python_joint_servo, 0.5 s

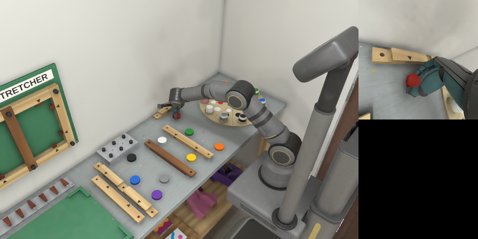R joints -13 41 -6 79 -39 47 84, 614 6 7, 0 0 -100, 64 -77 0, 36, tips 13 12 105, 17 61 105, 3 61 106. Torso joints 495. Base. Camera -224 878 1019, 52 -55 -65, -74 -68 -1
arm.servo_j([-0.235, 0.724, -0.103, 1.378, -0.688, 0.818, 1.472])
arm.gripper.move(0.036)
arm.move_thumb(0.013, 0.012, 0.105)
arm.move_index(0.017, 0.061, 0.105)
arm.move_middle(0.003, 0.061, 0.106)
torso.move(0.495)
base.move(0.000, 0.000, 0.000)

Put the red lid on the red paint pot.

arm.servo_j([-0.094, 0.598, -0.086, 1.360, -0.612, 0.857, 1.243])
arm.gripper.move(0.018)
arm.move_thumb(0.014, 0.034, 0.101)
arm.move_index(0.018, 0.049, 0.102)
arm.move_middle(0.004, 0.054, 0.103)
